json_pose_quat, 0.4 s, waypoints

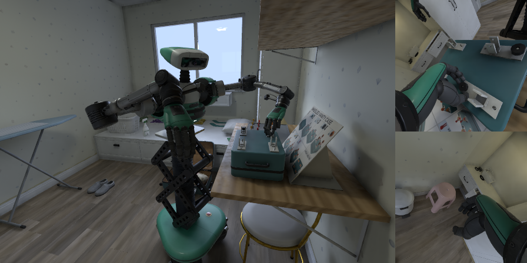R 423 -489 1116, 1 1 -100, 82 -57 0, 42, tips 15 18 125, 21 75 125, 4 76 125, -12 76 122, -28 78 109. L 506 110 1013, -1 0 -100, 22 97 -1, 31, tips 15 -24 124, 24 -70 125, 6 -70 125, -10 -40 66, -21 -39 59. Base. Camera 753 -881 1336, -56 77 -30, 81 58 -4
{"right": {"position": [0.423, -0.489, 1.116], "rotation": [0.002, -0.886, -0.464, -0.005], "gripper": 0.042, "thumb": [0.015, 0.018, 0.125], "index": [0.021, 0.075, 0.125], "middle": [0.004, 0.076, 0.125], "ring": [-0.012, 0.076, 0.122], "little": [-0.028, 0.078, 0.109]}, "left": {"position": [0.506, 0.110, 1.013], "rotation": [0.003, -0.112, -0.994, 0.002], "gripper": 0.031, "thumb": [0.015, -0.024, 0.124], "index": [0.024, -0.070, 0.125], "middle": [0.006, -0.070, 0.125], "ring": [-0.010, -0.040, 0.066], "little": [-0.021, -0.039, 0.059]}, "base": [0.000, 0.000, 0.000]}

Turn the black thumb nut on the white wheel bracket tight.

{"right": {"position": [0.423, -0.490, 1.116], "thumb": [0.015, 0.019, 0.124]}, "left": {"position": [0.505, 0.109, 1.014], "rotation": [0.003, 0.114, -0.993, 0.007], "gripper": 0.017, "thumb": [0.014, -0.031, 0.124], "index": [0.024, -0.063, 0.125], "middle": [0.006, -0.061, 0.125], "ring": [-0.010, -0.040, 0.065]}}
